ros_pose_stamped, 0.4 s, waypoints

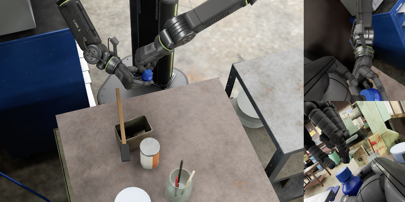R 435 257 306, -52 81 -28, 84 54 2, 12, tips 17 21 104, 14 53 105, 5 39 51, -8 36 47, -19 35 42. L 442 247 370, 1 0 -100, -48 87 -1, 11, tips 13 -22 105, 13 -55 105, 5 -37 63, -8 -34 55, -18 -33 50. Camera 1146 614 1349, -50 -25 -83, -45 89 1
right_pose: {position: {x: 0.4351, y: 0.2574, z: 0.3059}, orientation: {x: -0.378, y: -0.706, z: -0.292, w: 0.522}}
right_gripper: {position: 0.0119}
right_thumb: {thumb_x: 0.0170, thumb_y: 0.0214, thumb_z: 0.1042}
right_index: {index_x: 0.0138, index_y: 0.0528, index_z: 0.1050}
right_middle: {middle_x: 0.0051, middle_y: 0.0389, middle_z: 0.0510}
right_ring: {ring_x: -0.0081, ring_y: 0.0365, ring_z: 0.0466}
right_little: {little_x: -0.0188, little_y: 0.0349, little_z: 0.0423}
left_pose: {position: {x: 0.4424, y: 0.2468, z: 0.3704}, orientation: {x: -0.250, y: 0.968, z: -0.003, w: 0.004}}
left_gripper: {position: 0.0110}
left_thumb: {thumb_x: 0.0129, thumb_y: -0.0224, thumb_z: 0.1049}
left_index: {index_x: 0.0127, index_y: -0.0552, index_z: 0.1050}
left_middle: {middle_x: 0.0049, middle_y: -0.0367, middle_z: 0.0627}
left_ring: {ring_x: -0.0079, ring_y: -0.0336, ring_z: 0.0551}
left_little: {little_x: -0.0182, little_y: -0.0328, little_z: 0.0504}

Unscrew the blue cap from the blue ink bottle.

right_pose: {position: {x: 0.4348, y: 0.2575, z: 0.3060}, orientation: {x: -0.378, y: -0.706, z: -0.292, w: 0.522}}
right_gripper: {position: 0.0003}
right_thumb: {thumb_x: 0.0139, thumb_y: 0.0434, thumb_z: 0.0962}
right_index: {index_x: 0.0153, index_y: 0.0396, index_z: 0.1008}
right_middle: {middle_x: 0.0051, middle_y: 0.0382, middle_z: 0.0527}
right_ring: {ring_x: -0.0086, ring_y: 0.0363, ring_z: 0.0472}
right_little: {little_x: -0.0186, little_y: 0.0349, little_z: 0.0422}
left_pose: {position: {x: 0.4419, y: 0.2521, z: 0.3769}, orientation: {x: -0.305, y: 0.948, z: -0.074, w: -0.061}}
left_gripper: {position: 0.0327}
left_thumb: {thumb_x: 0.0129, thumb_y: -0.0081, thumb_z: 0.1048}
left_index: {index_x: 0.0127, index_y: -0.0703, index_z: 0.1052}
left_middle: {middle_x: 0.0048, middle_y: -0.0366, middle_z: 0.0627}
left_ring: {ring_x: -0.0079, ring_y: -0.0336, ring_z: 0.0552}
left_little: {little_x: -0.0181, little_y: -0.0328, little_z: 0.0506}
